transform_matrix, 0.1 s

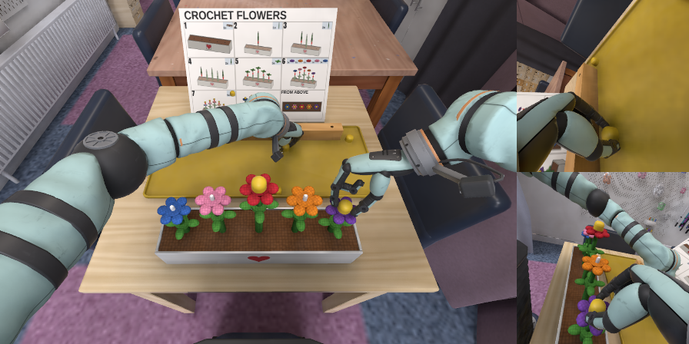R 386 -144 906, -38 24 -89, 50 87 2, 11, tips 13 22 105, 13 54 106, 6 37 57. L 655 -81 748, 19 12 -97, -50 87 0, 10, tips 13 -23 104, 13 -55 106, 6 -36 62. Base. Head 0 40. Camera 206 -2 1252, 58 0 -81, 0 -100 0
right matrix: -0.780 0.497 -0.380 0.386 0.435 0.868 0.241 -0.144 0.449 0.023 -0.893 0.906; gripper: 0.011; thumb: 0.013 0.022 0.105; index: 0.013 0.054 0.106; middle: 0.006 0.037 0.057
left matrix: -0.845 -0.500 0.191 0.655 -0.486 0.866 0.116 -0.081 -0.223 0.005 -0.975 0.748; gripper: 0.010; thumb: 0.013 -0.023 0.104; index: 0.013 -0.055 0.106; middle: 0.006 -0.036 0.062
base: 0.000 0.000 0.000
head: -0.001 0.698

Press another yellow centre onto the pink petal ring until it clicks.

right matrix: -0.780 0.497 -0.380 0.387 0.435 0.867 0.242 -0.145 0.450 0.024 -0.893 0.913; gripper: 0.014; thumb: 0.013 0.019 0.105; index: 0.013 0.056 0.106
left gripper: 0.000; thumb: 0.013 -0.030 0.103; index: 0.014 -0.048 0.104; middle: 0.006 -0.036 0.059
